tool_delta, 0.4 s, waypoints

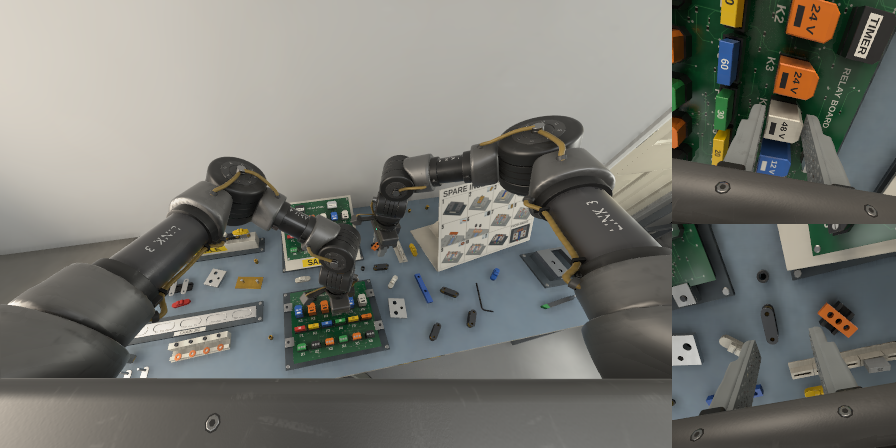R 140 623 394, 0 100 0, -17 0 99, 45. L 4 684 229, 0 100 0, -17 0 99, 34. Base. Head 0 52. Camera 739, 0 79 62, 100 0 0

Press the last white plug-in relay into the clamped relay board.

R500500500500500500500 L500500493500500500508
